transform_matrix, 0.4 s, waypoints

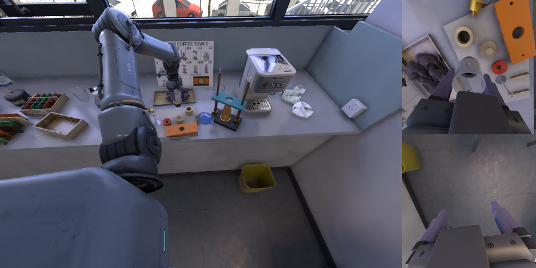R 530 -256 947, 0 0 -100, 0 -100 0, 94. L 127 805 1137, 0 1 -100, -61 -79 -1, 60. Base. Head 81 55. Camera 172 71 1716, 9 57 -82, 99 -16 0
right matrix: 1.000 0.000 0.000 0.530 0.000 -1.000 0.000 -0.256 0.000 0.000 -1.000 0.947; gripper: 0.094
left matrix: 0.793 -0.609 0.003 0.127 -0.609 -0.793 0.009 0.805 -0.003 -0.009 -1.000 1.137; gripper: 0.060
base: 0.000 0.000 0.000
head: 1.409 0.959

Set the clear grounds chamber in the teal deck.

left matrix: 0.867 -0.499 -0.002 0.235 -0.499 -0.867 0.000 0.728 -0.002 0.001 -1.000 1.199; gripper: 0.055
head: 1.407 0.959
